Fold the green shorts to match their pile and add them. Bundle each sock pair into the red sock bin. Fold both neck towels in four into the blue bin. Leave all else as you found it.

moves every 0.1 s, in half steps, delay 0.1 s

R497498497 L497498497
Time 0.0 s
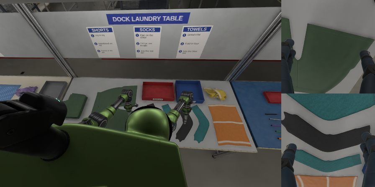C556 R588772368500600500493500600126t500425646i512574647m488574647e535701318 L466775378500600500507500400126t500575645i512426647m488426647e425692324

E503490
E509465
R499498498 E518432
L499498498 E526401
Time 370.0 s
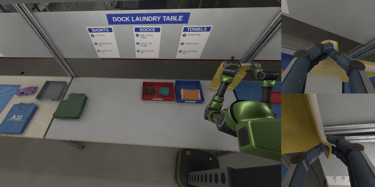C556 R737704455524509597503400509000t500494646i512506648m488505647e720728330 L684703460512552585596474502000t500505645i512501644m488492646e631730349

R501498504 L499496504 B497499500
R500496506 L500496506 B496499500
R500496508 L498496509 B495499500
R501496512 L499498513 B493498500
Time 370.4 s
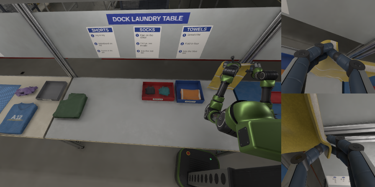C556 R737704455524509597503400509000t500494646i512506648m488505647e720727329 L684703460512552585596474502000t500505645i512501644m488492646e631730348

R500498518 L498498517 B492498500
R501498520 L499498521 B491498500
R500498525 L498496525502500501500 B490497500
R499498529 L497498530 B488497500
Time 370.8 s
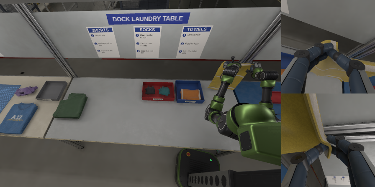C556 R737704455524509597503400509000t500494646i512506648m488505647e720725328 L684703459512552585596474502000t500505645i512501644m488492646e632728346

R501496531 L497496530 B487497500
R501498531 L498496532 B486497500
R500496533 L496496534 B486496500
R500498535 L499498537 B485496500
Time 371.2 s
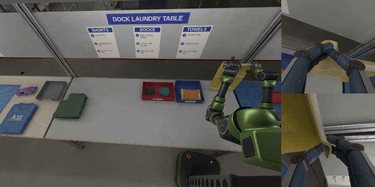C556 R737704454524509597503400509000t500494646i512506648m488505647e720722326 L684703459512551585597474502000t500505645i512501644m488492646e632726344

R500498539 L500498539 B485496500
R500498541 L500496541 B484496500
R500498541 L498496542 B483496500
R500498541 L496496542 B483496500
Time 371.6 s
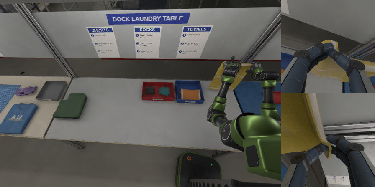C556 R737704455524509597503400508000t500494646i512506648m488505647e720719324 L685703459512551585597474502000t500505645i512501644m488492646e633723342

R500496541 L496496540 B483496500
R500498541 L496496542 B483496500
R500498543 L499500544 B483496500
R502498541 L499498544 B484496500
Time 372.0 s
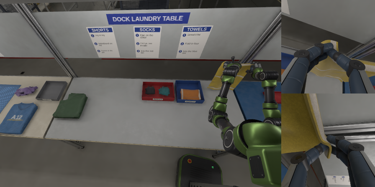C556 R737704454524509597503400508000t500494646i512506648m488505647e720713321 L684703459512551585597474502000t500505645i512501644m488492646e633718339

R502498541 L498498542 B484495500
R501498539 L498496542 B484496500
R501498537 L498496540 B485496500
R500496535 L497496536 B486496500
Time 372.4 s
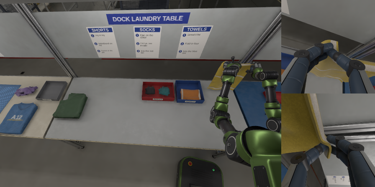C556 R737704455524509597503400509000t500494646i512506648m488505647e720707319 L684703459512551585597474502000t500505645i512501644m488492646e634714336

R499498535 L497498536 B486496500
R500498533 L498498533 B487497500
R501498529 L499496529 B488497500
R500496527 L497496528 B489498500
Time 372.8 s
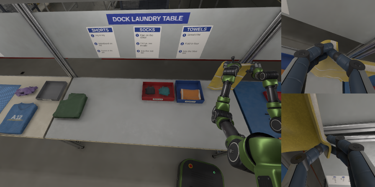C556 R737704455524509597503400509000t500494646i512506648m488505647e720702318 L685703459512551585597474502000t500505645i512501644m488492646e634710335

R500498525 L498498525 B490498500
R499496521 L497496521 B492498500
R500498516 L496498517 B493498500
R501498512 L500498515 B494499500
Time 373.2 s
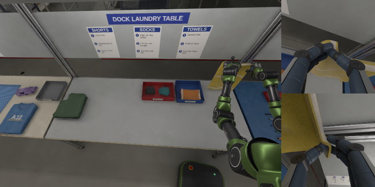C556 R737704455524509597503400508000t500494646i512506648m488505647e720695317 L684703460512551585597474502000t500505645i512501644m488492646e634706333

R502500508 L499496511 B496499500
R499498504 B497499500
R500498502 L497496503
L498498500
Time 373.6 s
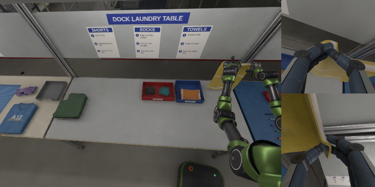C556 R737704455524509597503400509000t500494646i512506648m488505647e720693317 L684703460512551585597474502000t500505645i512501644m488492646e634704333

hold
hold
hold
hold
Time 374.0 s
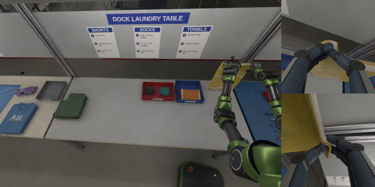C556 R737704456524509597503400509000t500494646i512506648m488505647e720693317 L684703460512551585597474502000t500505645i512502644m488492646e634704333

hold
hold
L499498496
hold
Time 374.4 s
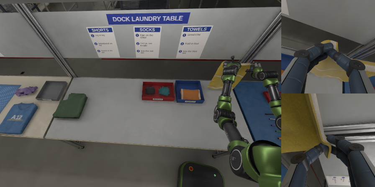C556 R737704456524509597503400509000t500494646i512506648m488505647e720693317 L684703460512551585597474502000t500505645i512502644m488492646e634704333

hold
R499518480496500501500 L499520480500502502500
R499546455492498500500 L500548457503504503500
R500572432488496501500 L500574434505506505500
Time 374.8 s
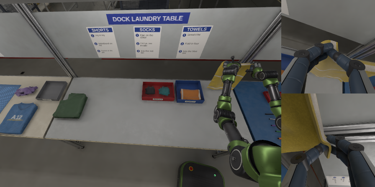C556 R737705455524510597503401510000t500494646i512506648m488505647e720696315 L684705459512551585597475501000t500505645i512502644m488492646e634707331

R499584422486494501500 L500586424506508507500
R500586416486494501500 L500586418506508507500
R499586414486494501500 L500586416505510505500
R499584412486496503500 L499586414505510503500
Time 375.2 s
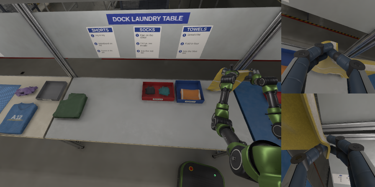C556 R736719443521518596504402517000t500494646i512506648m488505647e721710305 L684718448514549586597478496000t500505645i512501644m488493646e631720320

R499582412486496503500 L499584412505510503500
R498582410486498503500 L496582410503510503500
R498580408488498501500 L496580410503510503500
R498580408488498501500 L496580408503510503500
